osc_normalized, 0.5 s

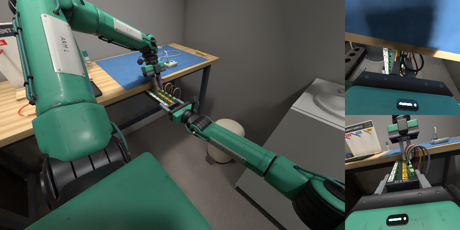R 440 497 811, -2 100 1, 100 2 -1, 70. L 462 602 838, 0 -36 -93, 100 1 0, 14. Camera 108 69 1210, 48 57 -66, 77 -64 0

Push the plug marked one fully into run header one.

[0.000, 0.000, 0.000, 0.000, 0.000, 0.000, -0.09, 0.005, 0.003, 0.033, 0.000, 0.000, 0.000, 1.00]
